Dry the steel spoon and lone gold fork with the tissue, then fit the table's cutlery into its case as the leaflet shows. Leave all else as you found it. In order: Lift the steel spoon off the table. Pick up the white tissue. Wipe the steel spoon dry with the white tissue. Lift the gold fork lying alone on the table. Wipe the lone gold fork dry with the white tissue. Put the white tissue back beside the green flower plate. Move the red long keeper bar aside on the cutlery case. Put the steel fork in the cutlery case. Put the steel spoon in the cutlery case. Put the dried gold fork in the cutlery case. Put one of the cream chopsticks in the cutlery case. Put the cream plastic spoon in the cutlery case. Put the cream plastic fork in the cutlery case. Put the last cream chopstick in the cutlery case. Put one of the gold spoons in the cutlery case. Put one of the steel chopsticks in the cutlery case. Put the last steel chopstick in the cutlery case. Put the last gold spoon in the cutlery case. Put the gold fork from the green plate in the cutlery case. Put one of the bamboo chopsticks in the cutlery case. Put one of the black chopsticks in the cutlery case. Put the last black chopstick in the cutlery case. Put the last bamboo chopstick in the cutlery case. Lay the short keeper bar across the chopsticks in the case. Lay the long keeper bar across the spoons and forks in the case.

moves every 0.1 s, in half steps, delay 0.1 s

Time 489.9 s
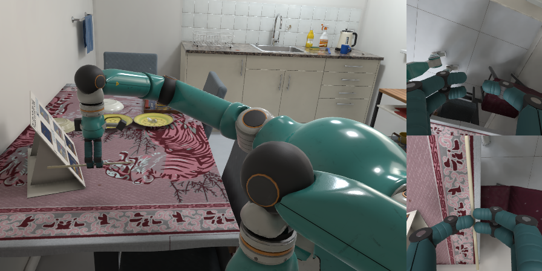C522 R443609463501600500518500402000t500490630i512506630m488507631e483572522 L529599330500600500408500460022t500520630i512482630m488482630e593559297

B430505500
B429504501
B429504501
Ri500498499 B431505500
B434505500
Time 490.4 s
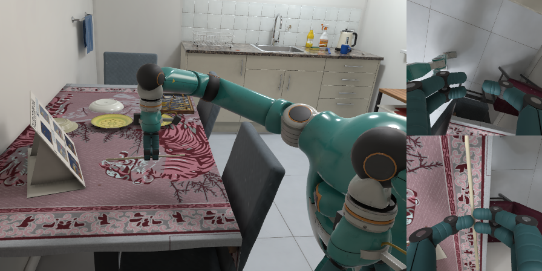C522 R478609479501600500518500402000t500490630i512506630m488507631e518572538 L564598346500600500408500460022t500520630i512482630m488482630e627559312

B438504500
B443504500
B448504500
B455503500
B462503500
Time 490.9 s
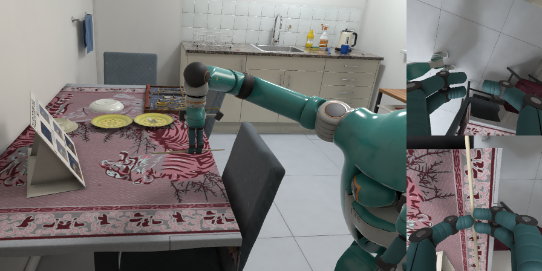C522 R506608491501600500518500402000t500490630i512507630m488507631e545572550 L592598359500600500408500460022t500520630i512482630m488482630e655559325

B470502500
B478501500
B487501500
hold
B499499500
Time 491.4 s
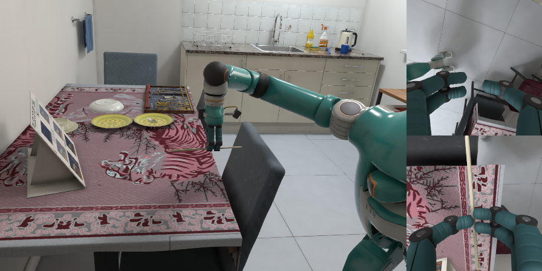C522 R515608496501600500518500402000t500490630i512507630m488507631e554572554 L601598363500600500408500460022t500520630i512482630m488482630e664559329

B499497500
B498494500
B497492499
B496490499
B495488499
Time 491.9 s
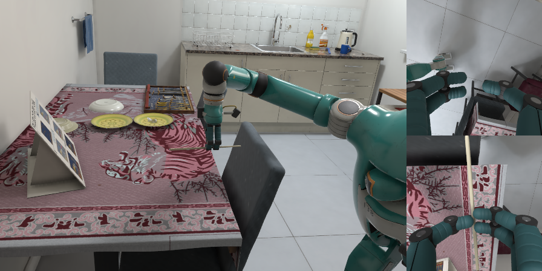C522 R514609498501600500518500402000t500490630i512507630m488507631e554572556 L600598366500600500408500460022t500520630i512482630m488482630e663559331

Rt500504497i500498500m500498499 B495486499
B495484498
B494481498
B493479498
B492478498
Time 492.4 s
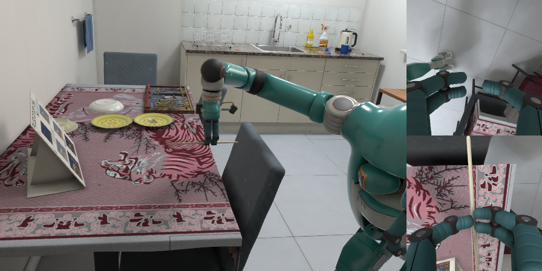C522 R512609509501600500517500401000t500491629i512507631m488507631e553572568 L598599376500600500408500461022t500520630i512482630m488482630e661559342

B492476498
B491474498
B491473497
B491471497
B490469497
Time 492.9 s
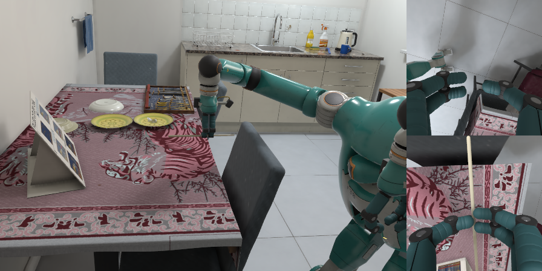C522 R511609524501600500516500401000t500491629i512507631m488507631e552572580 L595598390500600500408500462022t500520630i512482630m488482630e658559353

B489468497
B489467497
B488465497
B488464497
B488463497
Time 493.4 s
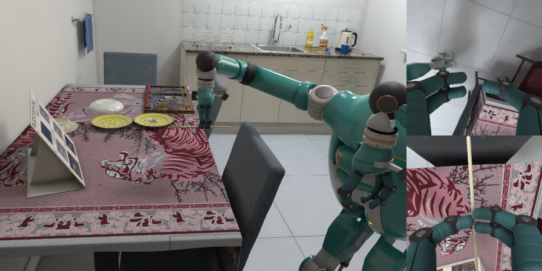C522 R508609546501600500515500401000t500491629i512507631m488507631e549572604 L590599411500600500407500463022t500520630i512482630m488482630e653559376

B488462497
B487462496
B487461496
B486460496
B486459497
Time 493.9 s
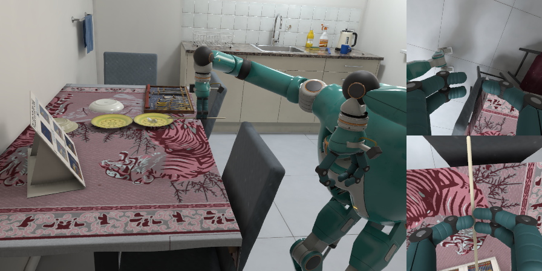C522 R505609570501600500514500401000t500491629i512507631m488507631e548572627 L586599434500600500407500464022t500520630i512482630m488482630e648559397

B486459497
B487459496
B487459496
B486459496
B486459496
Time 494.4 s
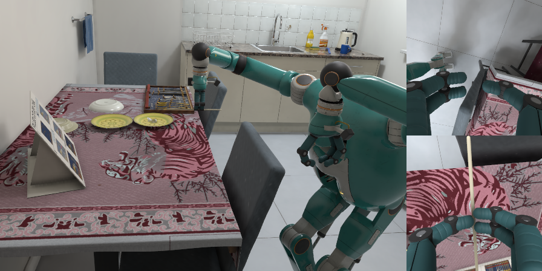C522 R503609595501600500512500401000t500491629i512507631m488507631e546572652 L581599458500600500406500465022t500520630i512482630m488482630e643559421

B486460496
B487460497
B487460497
B487461496
B487462496
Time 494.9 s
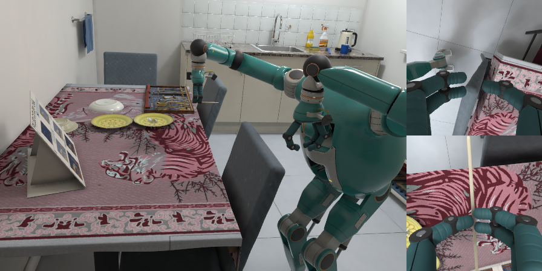C522 R501609617501600500511500401000t500491629i512507631m488507631e545572671 L578599479500600500406500466022t500520630i512482630m488482630e639559439

B487463497
B488463497
B488464497
Rt500503499m500497498 B489465497
B489467497
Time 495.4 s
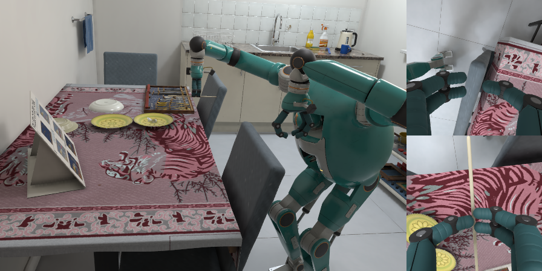C522 R499609642501600500510500400000t500491629i512507631m488507631e544572698 L574598503500600500405500468022t500520630i512482630m488482630e635559464

B489469497
B490470497
B491471497
B491473497
B491475498
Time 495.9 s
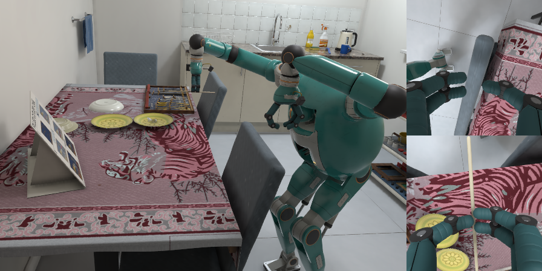C522 R498609659501600500509500400000t500491630i512507631m488507631e543572712 L572598519500600500405500469022t500520630i512482630m488482630e632559478

B492476498
B493478498
B494480498
B494482498
B494484499
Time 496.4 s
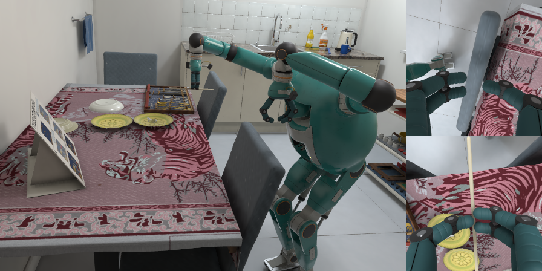C522 R497609673501600500508500400000t500491630i512507631m488507631e543572726 L570598532500600500405500469022t500520630i512482630m488482630e630559491

B495487499
B496489499
B497491499
B498493499
B499495500
